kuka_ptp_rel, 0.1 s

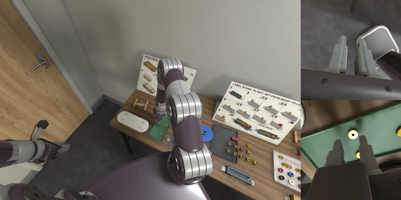R joints 12 54 18 102 -1 6 -43, 401 -263 54, -1 0 -100, 52 -86 -1, 29. L joints 30 4 15 138 57 27 55, 331 245 294, 30 -26 -92, -67 -74 -1, 18. Torso joints 852. Base. Head -23 53. Camera 10 -29 880, 56 -23 -80, -39 -92 0

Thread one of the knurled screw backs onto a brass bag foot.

R: PTP_REL {A1 0.00, A2 1.89, A3 0.13, A4 -1.64, A5 -0.05, A6 -0.39, A7 0.05}
L: PTP_REL {A1 0.04, A2 -0.03, A3 0.02, A4 0.02, A5 0.02, A6 0.01, A7 -0.06}
